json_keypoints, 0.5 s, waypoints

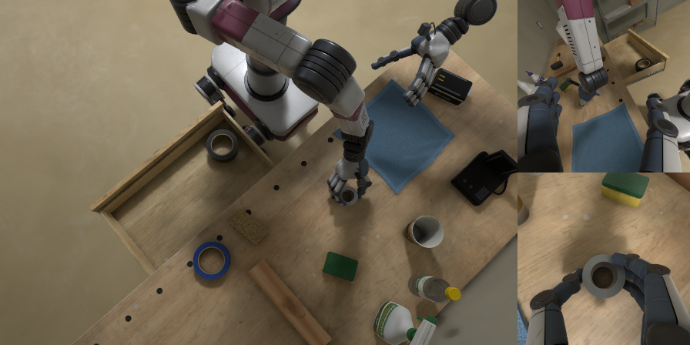R 612 -186 191, 52 -43 -74, -55 -83 10, 52, tips 0 -36 144, 23 20 145, 0 34 147, -23 31 147. L 462 48 435, -5 -89 -46, -87 26 -42, 126, tips 0 76 145, 23 -74 147, 0 -74 147, -23 -74 147. Camera 554 -487 1306, -16 13 -98, 66 75 -1
{"right": {"points": [549.8, -134.4, 279.7, 631.7, -155.4, 187.2, 592.2, -215.7, 194.2], "thumb": [0.0, -35.8, 144.5], "index": [23.0, 20.2, 144.6], "middle": [0.0, 34.3, 147.0], "ring": [-23.0, 30.6, 146.8]}, "left": {"points": [468.4, 154.3, 490.0, 398.8, 67.1, 404.6, 526.0, 28.6, 465.2], "thumb": [0.0, 75.8, 144.9], "index": [23.0, -74.1, 146.5], "middle": [0.0, -74.1, 146.5], "ring": [-23.0, -74.1, 146.5]}}

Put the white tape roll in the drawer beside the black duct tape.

{"right": {"points": [529.7, -142.1, 325.1, 606.5, -171.8, 233.1, 573.3, -219.0, 239.0], "thumb": [0.0, -6.4, 135.7], "index": [23.0, 15.4, 143.3], "middle": [0.0, 12.3, 142.0], "ring": [-23.0, 11.7, 141.8]}, "left": {"points": [468.3, 154.3, 490.1, 398.8, 67.1, 404.7, 526.0, 28.6, 465.3]}}
